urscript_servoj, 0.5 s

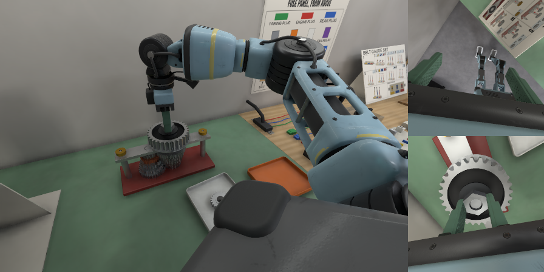R joints 139 57 -110 86 -77 91 -22, 535 -400 183, 0 0 -100, -76 65 0, 35. L joints 5 144 44 95 141 -94 37, 425 261 398, 0 0 -100, 0 -100 0, 110. Torso joints 427. Base. Head -54 36. Camera 155 -71 492, 48 -65 -58, -81 -59 0
servoj([2.4257, 0.9924, -1.9242, 1.5081, -1.3408, 1.5938, -0.3815]) # right
rq_move(173) # right
servoj([0.0869, 2.5153, 0.7609, 1.6525, 2.4579, -1.6488, 0.6514]) # left
rq_move(0) # left
set_torso([0.427])
set_base([0.000, 0.000, 0.0000])
set_head([-0.9371, 0.6236])

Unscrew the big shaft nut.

servoj([2.3756, 1.0020, -1.8527, 1.5164, -1.3792, 1.6207, -1.4327]) # right
rq_move(255) # right
servoj([0.0840, 2.5143, 0.7595, 1.6558, 2.4567, -1.6453, 0.6518]) # left
set_torso([0.428])
set_base([0.000, 0.000, -0.0001])
set_head([-0.9356, 0.6238])
